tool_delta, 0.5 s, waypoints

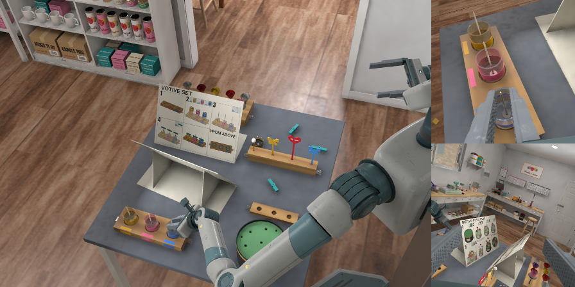R 529 1121 1281, -100 8 0, -1 -18 98, 128. L -269 1539 950, -60 71 37, 53 0 85, 20. Base. Camera 1634, -5 75 66, 100 6 0

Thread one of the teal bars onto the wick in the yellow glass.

R499500500500500500500 L502500482500499500500 B500500500
